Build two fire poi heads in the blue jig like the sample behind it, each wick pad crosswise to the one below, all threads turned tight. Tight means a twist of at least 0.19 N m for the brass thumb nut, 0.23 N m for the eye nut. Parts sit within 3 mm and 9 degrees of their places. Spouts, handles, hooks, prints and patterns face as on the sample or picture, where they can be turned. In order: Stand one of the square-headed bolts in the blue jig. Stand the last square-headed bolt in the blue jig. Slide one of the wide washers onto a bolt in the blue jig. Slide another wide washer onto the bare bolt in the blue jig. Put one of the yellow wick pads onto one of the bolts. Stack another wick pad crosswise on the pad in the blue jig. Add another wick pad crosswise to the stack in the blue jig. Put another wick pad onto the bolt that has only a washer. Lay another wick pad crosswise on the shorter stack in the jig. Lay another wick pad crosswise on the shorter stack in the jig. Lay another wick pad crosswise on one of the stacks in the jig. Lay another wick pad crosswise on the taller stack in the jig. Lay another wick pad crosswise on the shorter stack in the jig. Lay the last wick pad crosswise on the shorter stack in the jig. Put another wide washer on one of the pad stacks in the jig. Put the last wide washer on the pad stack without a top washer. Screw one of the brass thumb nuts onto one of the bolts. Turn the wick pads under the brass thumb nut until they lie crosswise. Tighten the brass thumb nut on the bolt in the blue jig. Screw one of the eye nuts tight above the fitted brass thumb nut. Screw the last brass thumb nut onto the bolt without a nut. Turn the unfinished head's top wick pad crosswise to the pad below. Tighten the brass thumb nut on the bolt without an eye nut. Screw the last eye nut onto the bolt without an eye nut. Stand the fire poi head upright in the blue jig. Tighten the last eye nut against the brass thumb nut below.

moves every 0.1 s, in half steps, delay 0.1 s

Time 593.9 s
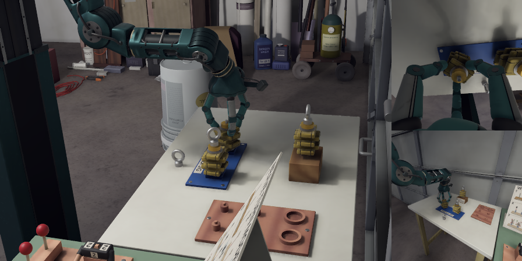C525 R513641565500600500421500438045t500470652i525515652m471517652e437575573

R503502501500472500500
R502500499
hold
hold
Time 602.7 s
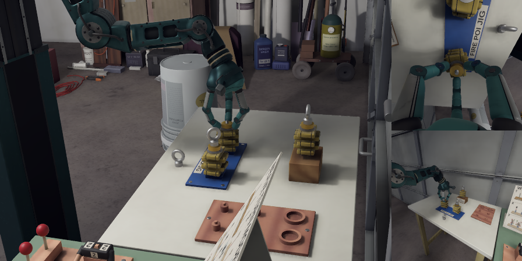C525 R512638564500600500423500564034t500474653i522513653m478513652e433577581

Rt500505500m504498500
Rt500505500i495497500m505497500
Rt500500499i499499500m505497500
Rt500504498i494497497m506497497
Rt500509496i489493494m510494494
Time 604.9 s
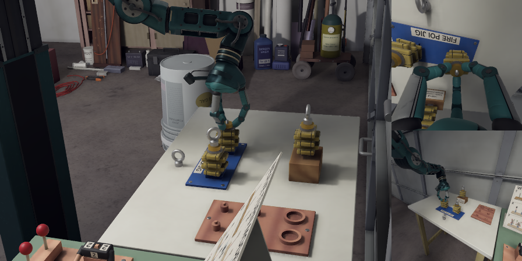C525 R512638564501600500562500579024t500479652i517510653m483510652e460561581

hold
Rt500508497i490494495m510494495
hold
hold
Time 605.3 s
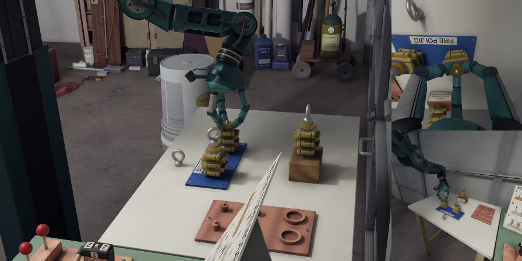C525 R512638564501600500571500570024t500479652i517510652m482510653e462560580

hold
hold
R503498501
hold
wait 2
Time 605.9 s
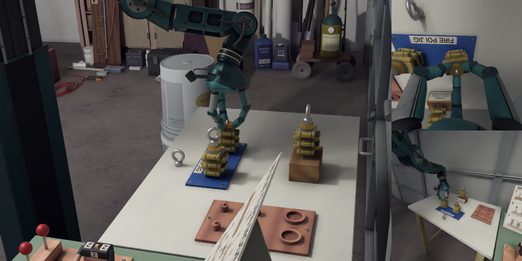C525 R513638564501600500571500571024t500479652i517510652m482510653e462559580

R500500500500520500500
R500500500502542499500
R500500500502562499500
R500500500502574499500
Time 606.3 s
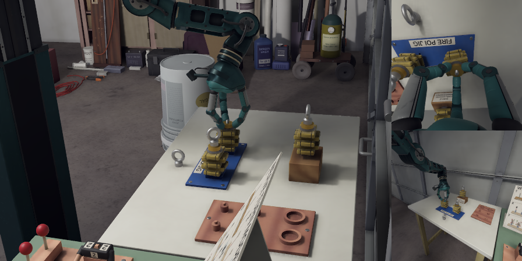C525 R513638564501600500580499560024t500479652i517510652m482510653e465557579

R500500500502580499500
R500498500502580499500
R500498500502570499500
R500498500500554500500t500509496i488492494m512493494
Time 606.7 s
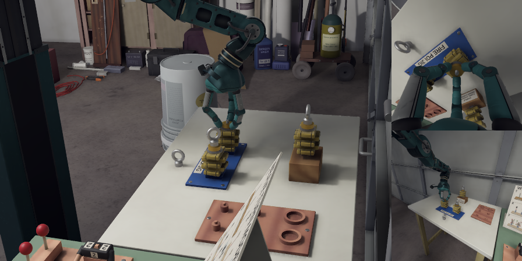C525 R513638564502600500600498508024t500479652i517510653m482510653e472548574

R501498497500530500500t500508497i490493495m510493495
Ri490493495m510494495e500502496
R500500500i490493495
Ri490493495
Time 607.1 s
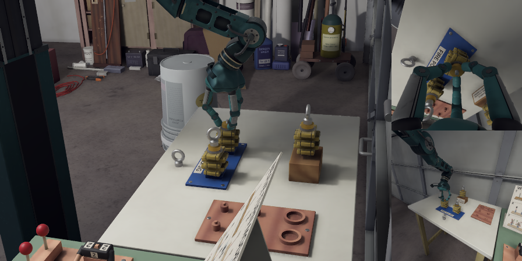C525 R513638564502600500598498482024t500479652i517510653m482510653e473547571

hold
R500498500500502500500i489493494m511493494
R502498499500516500500t500509496i489492494
R502500499501534502500i488492494m512493494e509478487
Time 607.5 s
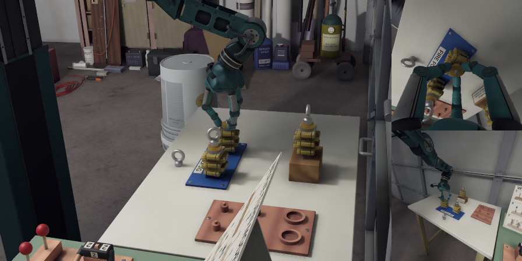C525 R513638564502600500598498482024t500479652i517510653m482510653e472547571

R502500499501550502500i488492494
R500500500503562501500e474528484
R500498500502568499500
R497500499500568500500
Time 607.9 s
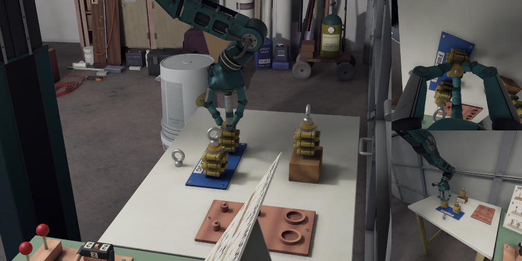C525 R513638564501600500587499450024t500480652i517510653m483510652e472547568

R500500500500568500500
R500500500500566500500
R500500500501556502500
R499500498503544501500
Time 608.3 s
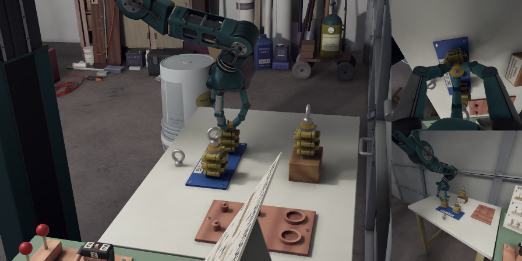C525 R513638564500600500553500415024t500480652i517510653m483510652e462557567

R500498500502526499500
Ri488492494
Ri488492494
R500500500i488492494
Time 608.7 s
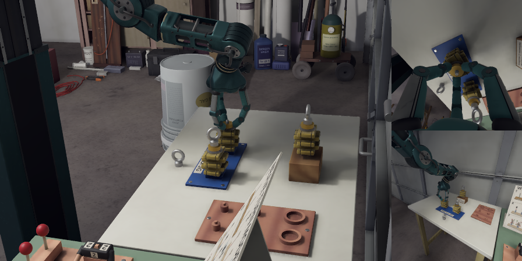C525 R513638564500600501534501406024t500480652i517510653m483510652e458561566

R500500500500502500500t500511495i485490491m514491492
R500498500500518500500t500518491i477485485m523486485
R500498500500536500500t500522488i472483480m528484481
R499500498500554500500i472483481
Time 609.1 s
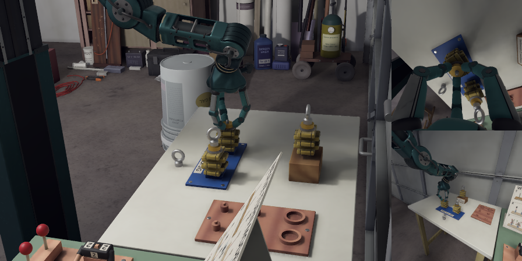C525 R513638564500600501525501403023t500480652i517510652m483510652e457562567

R500500500500568500500i473483481
R498498501500574500500i473483481
R498498501500572500500t500521489i473483481
R500498500500562500500
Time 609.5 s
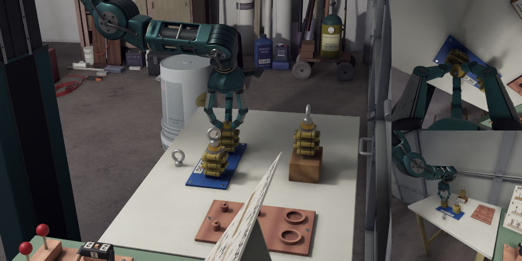C525 R513638564500600500471500404022t500481651i516509652m483510652e446570569

R500500500500548500500i473483481m529483480
R498500501500528500500t500524487i470481477m532481476
Rt500527484i467480473m535479472
Rt500529482i464478469m538478468
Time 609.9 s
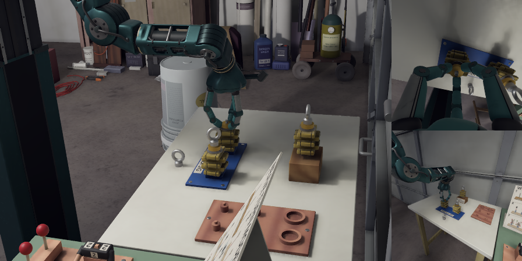C525 R513638564500600501450500413022t500481651i516509652m483510652e442572570

Ri465479470
R500498500i465479470
Rm537478469
R500498500500510500500
R500498500500526500500
